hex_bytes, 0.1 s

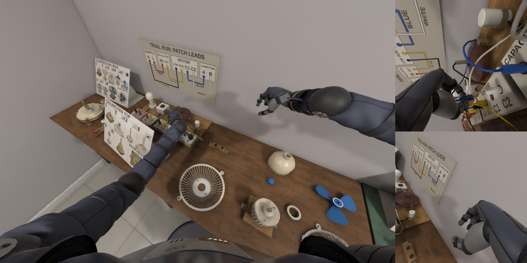R 249 343 410, -23 93 29, -4 -30 95, 14, tips 15 26 124, 15 67 125, 6 43 74, -10 40 66, -21 40 59. L -174 588 585, -69 62 36, -37 12 -92, 1, tips 17 -35 124, 17 -57 125, 7 -45 63, -10 -43 56, -22 -42 51. Base. Head 0 50. Camera 711, 0 77 64, 100 0 0

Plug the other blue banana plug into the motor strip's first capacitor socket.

7FC80B7F5804821834DA380080080080080080080080080080080080080080080084B8298447CB80A811FE6800800800800800800800800800800800800800800800800800800800800
